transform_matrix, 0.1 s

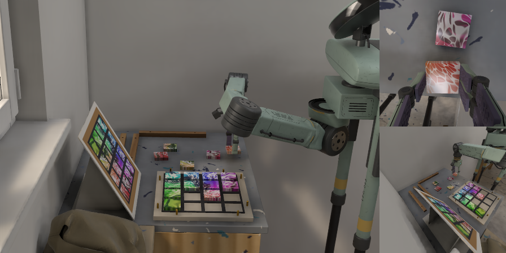R 502 -198 49, 0 0 -100, 8 -100 0, 49. Base. Camera 707 1609 847, -2 -93 -37, -100 1 3
matrix: 0.997 0.080 0.004 0.502 0.080 -0.997 -0.002 -0.198 0.004 0.002 -1.000 0.049; gripper: 0.049
base: 0.000 0.000 0.000

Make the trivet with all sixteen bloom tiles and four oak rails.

matrix: 0.999 -0.047 0.004 0.509 -0.047 -0.999 -0.002 -0.167 0.004 0.002 -1.000 0.067; gripper: 0.040
